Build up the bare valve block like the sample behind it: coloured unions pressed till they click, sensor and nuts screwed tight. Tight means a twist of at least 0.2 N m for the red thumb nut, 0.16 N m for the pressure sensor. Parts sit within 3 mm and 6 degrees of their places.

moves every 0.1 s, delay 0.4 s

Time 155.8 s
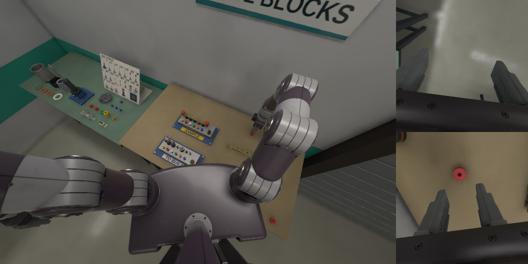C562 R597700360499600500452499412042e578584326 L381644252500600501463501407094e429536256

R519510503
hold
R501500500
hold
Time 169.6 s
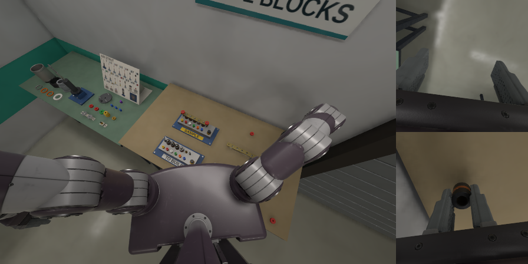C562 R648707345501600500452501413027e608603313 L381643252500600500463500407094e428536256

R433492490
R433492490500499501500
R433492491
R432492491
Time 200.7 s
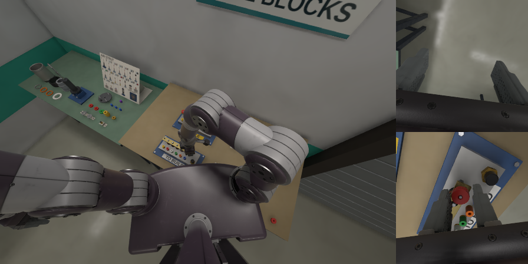C562 R493695319501600500524500403033e514574301 L382642252500600501463501407094e430536257

R501499500500447500500e502501499 Le500499500
R501500500500447500500
R501500500500447500500
R501500500500450500500
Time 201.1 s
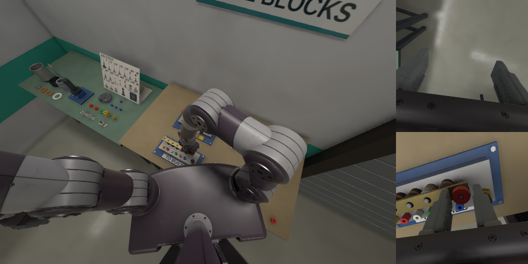C562 R493695319501600500588500452033e514574301 L382642252500600501463501407094e430536257

R501500500500469500500
R501499500499490500500
hold
R501500500500500501500
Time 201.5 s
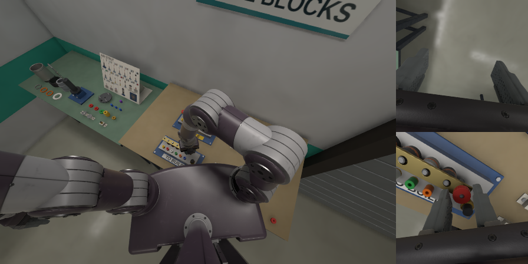C562 R493696319501600501595499532033e514574301 L382643252500600501463501407094e430536257

hold
hold
R501499500500523500467
R501499500500546500500
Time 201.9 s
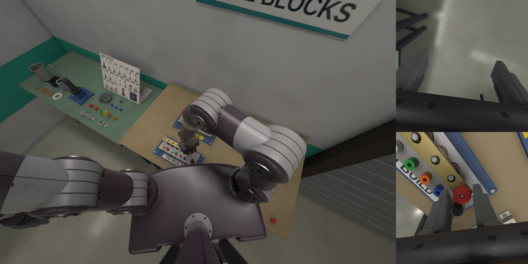C562 R493696319501600500582499557033e514574301 L382643252500600501463501407094e430536257

R501500500500553500500
R501500500500554500500e501502498 Le499499500
R501500500500555500500
R501500500500554500500
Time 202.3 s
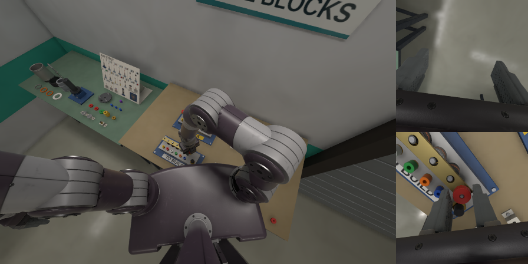C562 R493696319500600500590500544025e514574301 L382643252500600501463501407094e430536257

R502500500500554500500
R502500499500553500500
R502500499500554500500
R502500499500554500500
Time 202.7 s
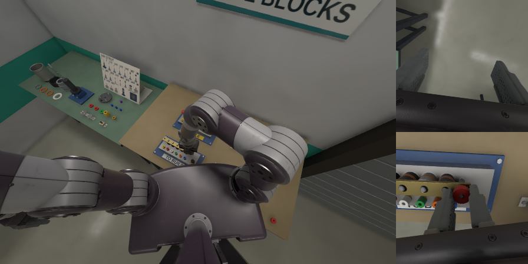C562 R493696319500600500593500464024e514575301 L382643252500600501463501407094e430536257

R503500499500553500500
R503500498500554500500
R503500498499554499500
R503500498499554500500e502502498 Le499499500
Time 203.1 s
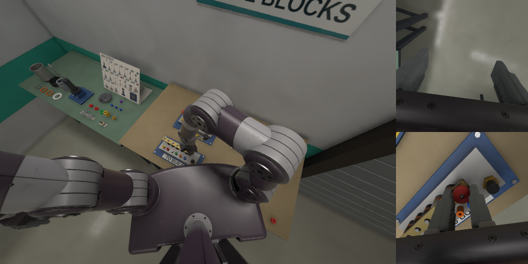C562 R493696319500600500546500411024e514575301 L382643252500600501463501407094e430536256

R502500498500554500500
R502500497499553500500
R502500497499553500500
R502500497499554500500
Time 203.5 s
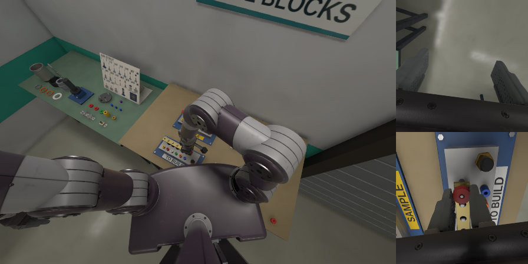C562 R493696319500600500465500406024e514575301 L382643252500600500463500407094e430536256

R502500497499554500500
R501500497499554500500
R501500497500553500500
R501500497500553500500
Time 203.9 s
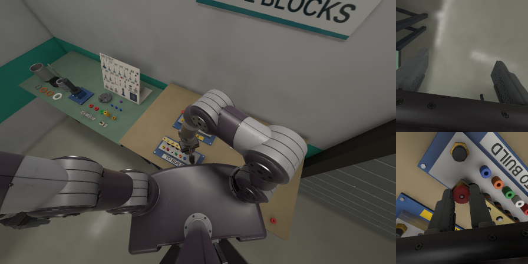C562 R493696319500600500404500472024e514575301 L382643252500600500463500407094e430536256

R500500497499554500500
R500500497499554501500e502502498 Le499500500
R500500497500554501500
R500500498500554500500
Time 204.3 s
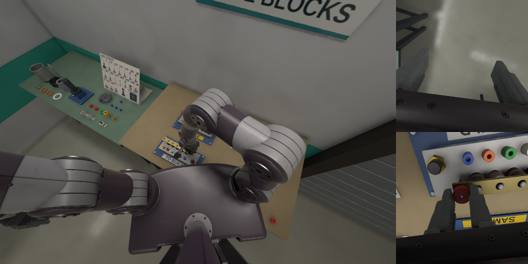C562 R493696319500600501415499552024e513575301 L382643252500600500463500407094e429536256

R500500498500553500500
R500500498500550501500
R500500499500531501500
R500500499500510500500
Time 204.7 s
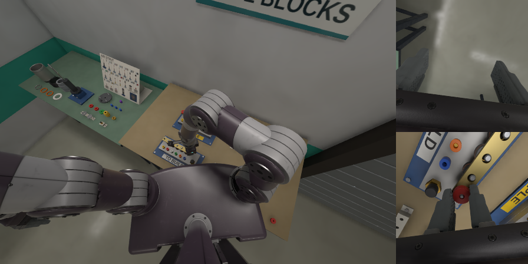C562 R493696319500600501471499596024e514575301 L381643252500600500463500407094e429536256

hold
hold
R501499500500500500500
hold
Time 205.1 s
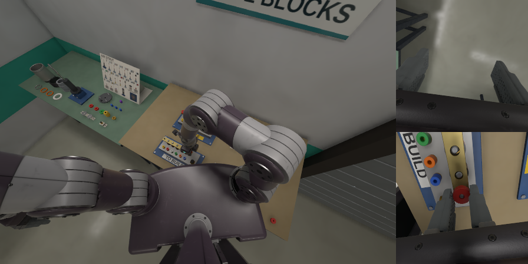C562 R493697319500600500547500588024e514575301 L382643252500600501463500407094e429536256

hold
hold
R500500499501476500510
R500500499501453500509
